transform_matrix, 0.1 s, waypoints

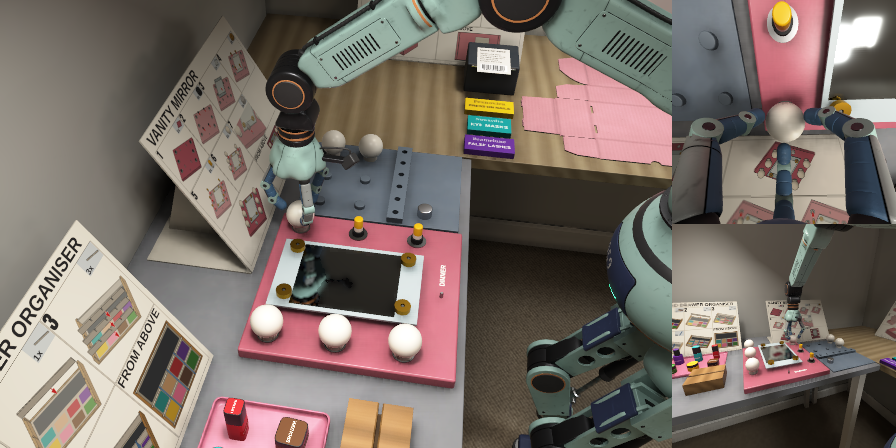R 611 -18 75, 0 -1 -100, 53 85 0, 49, tips 0 -33 146, 29 17 146, -27 15 145. Base. Camera 407 822 841, 12 -72 -68, -99 -17 1
matrix: -0.848 0.531 0.005 0.611 0.531 0.848 -0.008 -0.018 -0.008 -0.005 -1.000 0.075; gripper: 0.049; thumb: 0.000 -0.033 0.146; index: 0.029 0.017 0.146; middle: -0.027 0.015 0.145
base: 0.000 0.000 0.000

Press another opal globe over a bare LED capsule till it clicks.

matrix: -0.846 0.533 0.008 0.606 0.533 0.846 0.002 -0.030 -0.006 0.006 -1.000 0.107; gripper: 0.054; thumb: 0.000 -0.036 0.146; index: 0.031 0.018 0.146; middle: -0.031 0.017 0.146
